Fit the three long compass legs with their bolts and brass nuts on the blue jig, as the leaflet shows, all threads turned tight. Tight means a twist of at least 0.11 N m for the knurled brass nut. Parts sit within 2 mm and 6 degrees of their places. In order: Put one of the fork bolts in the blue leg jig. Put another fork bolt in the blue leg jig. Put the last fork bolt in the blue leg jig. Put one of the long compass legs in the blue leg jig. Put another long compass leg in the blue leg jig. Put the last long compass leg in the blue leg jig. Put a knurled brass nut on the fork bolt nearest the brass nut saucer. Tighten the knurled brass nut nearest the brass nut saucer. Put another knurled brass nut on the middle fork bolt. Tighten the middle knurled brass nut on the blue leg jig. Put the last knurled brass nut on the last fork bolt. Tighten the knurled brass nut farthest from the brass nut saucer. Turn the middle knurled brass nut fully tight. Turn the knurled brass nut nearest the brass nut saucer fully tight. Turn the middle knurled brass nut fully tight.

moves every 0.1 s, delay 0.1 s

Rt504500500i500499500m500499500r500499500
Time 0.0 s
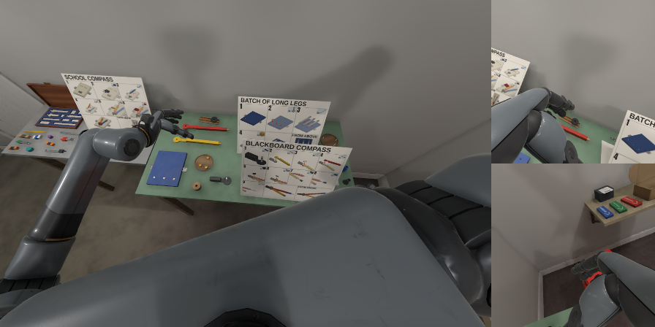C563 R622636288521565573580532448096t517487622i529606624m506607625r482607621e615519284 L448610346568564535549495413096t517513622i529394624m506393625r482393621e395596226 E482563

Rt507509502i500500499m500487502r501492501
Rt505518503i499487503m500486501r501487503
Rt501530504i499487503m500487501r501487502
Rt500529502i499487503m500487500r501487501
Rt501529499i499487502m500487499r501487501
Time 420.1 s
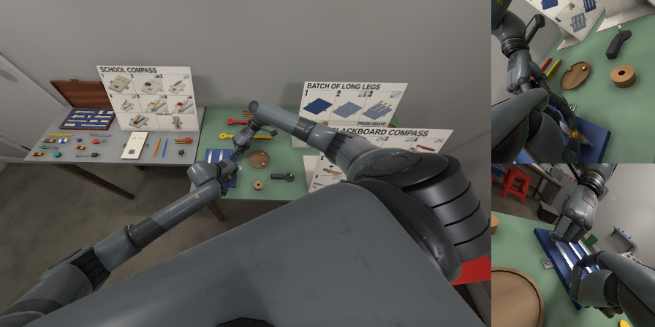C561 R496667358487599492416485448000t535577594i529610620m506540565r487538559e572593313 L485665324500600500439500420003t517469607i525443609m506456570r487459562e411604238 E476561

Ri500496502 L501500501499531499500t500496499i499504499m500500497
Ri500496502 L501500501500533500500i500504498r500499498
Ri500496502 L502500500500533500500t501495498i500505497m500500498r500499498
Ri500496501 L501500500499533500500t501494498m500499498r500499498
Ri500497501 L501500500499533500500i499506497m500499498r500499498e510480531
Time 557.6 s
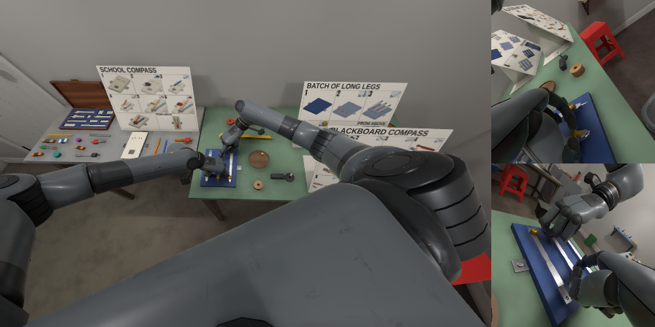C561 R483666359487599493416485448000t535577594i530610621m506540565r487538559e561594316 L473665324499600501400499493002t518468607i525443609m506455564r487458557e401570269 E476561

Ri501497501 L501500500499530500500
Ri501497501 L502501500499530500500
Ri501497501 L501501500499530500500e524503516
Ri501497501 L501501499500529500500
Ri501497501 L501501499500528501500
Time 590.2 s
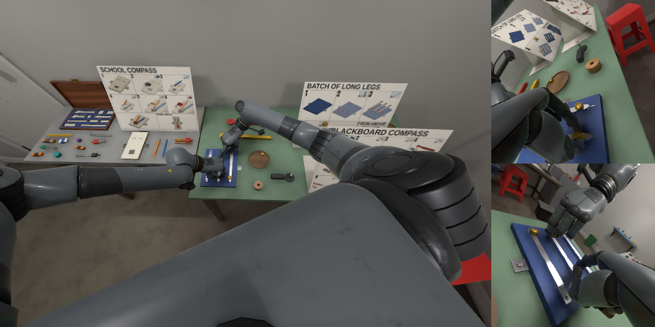C561 R482667359487599492416485448000t535577594i530610620m506540565r487538559e561594316 L472663324500600500410500457000t516466623i524442624m506456565r487459558e396561268 E476561

Ri501496502 Li498527486m500499498r500499499
Ri501496501 L501500501500501500500t506472488
Ri501495501 L500500501500503500500r500498499
Ri501496501 L500499501500506500500
Ri501496502 L500500501500507500500e510483515
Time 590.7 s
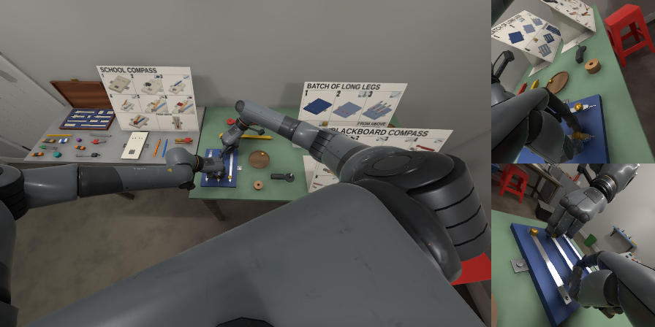C561 R483667359487599492416485448000t535577594i529610620m506540565r487538559e561594316 L472663324500600500409500459000t515465623i524443624m506455563r486457556e398558271 E476561

Ri501496502 L500500501500506500500
Ri501496502 L500499501500505500500e505495506
Ri501495501 L501499501500504500500e503499503
Ri501495501
Ri501496501
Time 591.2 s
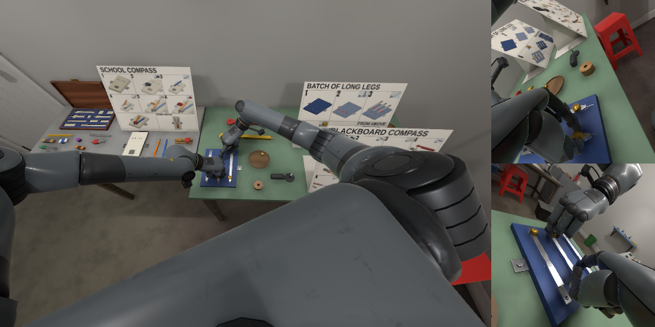C561 R483667359487599492416485448000t535577594i529610621m506540565r487538559e561594316 L472663324500600501405501468000t516466623i524443624m506455563r486457556e400554274 E476561

Ri501496502
Ri501495502
Ri501496502 L500500501500504501500
Ri501496502 L500500501500510501500
Ri501496501 L500500501499516500500
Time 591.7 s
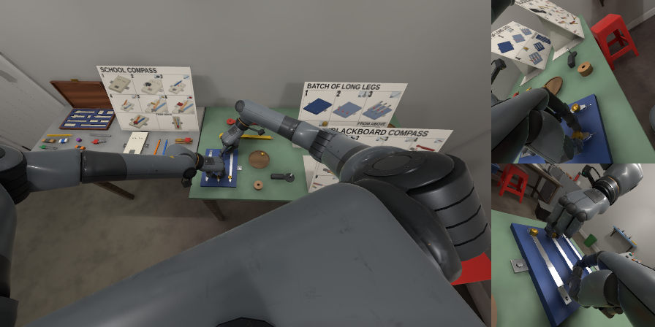C561 R482667359487599492416485448000t535577594i530610621m506540565r487538559e561594316 L472663324499600501403500474000t516466623i524443624m506455563r486457556e401556274 E476561

Ri501496501 L500500500499519500500
Ri501496501 L500500500500519500500
Ri501496502 L500500500500518500500
Ri501496502 L500500500499513500500e506507503
Ri501496502
